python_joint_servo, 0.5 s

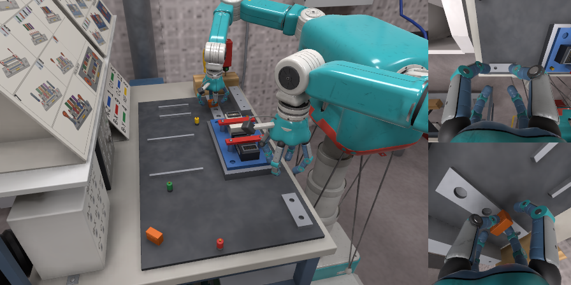R joints 86 62 -91 115 -93 81 -21, 408 -264 45, 0 -18 -98, 3 -98 18, 15, tips 0 -9 121, 39 0 123, 0 19 126, -39 0 123. L joints 98 85 -82 122 -70 87 11, 370 310 200, 0 0 -100, 71 -71 0, 45, tips 0 29 123, 29 0 123, 0 -29 123, -29 0 123. Torso joints 458. Base. Camera 625 780 636, -17 -79 -60, -98 21 1
right.servo_j([1.498, 1.079, -1.591, 2.014, -1.630, 1.407, -0.364])
right.gripper.move(0.015)
right.move_thumb(0.000, -0.009, 0.121)
right.move_index(0.039, 0.000, 0.123)
right.move_middle(0.000, 0.019, 0.126)
right.move_ring(-0.039, 0.000, 0.123)
left.servo_j([1.712, 1.491, -1.425, 2.138, -1.220, 1.511, 0.198])
left.gripper.move(0.045)
left.move_thumb(0.000, 0.029, 0.123)
left.move_index(0.029, 0.000, 0.123)
left.move_middle(0.000, -0.029, 0.123)
left.move_ring(-0.029, 0.000, 0.123)
torso.move(0.458)
base.move(0.000, 0.000, 0.000)

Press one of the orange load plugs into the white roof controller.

right.servo_j([1.497, 1.079, -1.592, 2.013, -1.630, 1.407, -0.364])
right.gripper.move(0.034)
right.move_thumb(0.000, -0.023, 0.122)
right.move_index(0.035, 0.000, 0.123)
right.move_middle(0.000, 0.027, 0.126)
right.move_ring(-0.034, 0.000, 0.123)
left.gripper.move(0.044)
left.move_thumb(0.000, 0.030, 0.123)
left.move_middle(0.000, -0.029, 0.124)
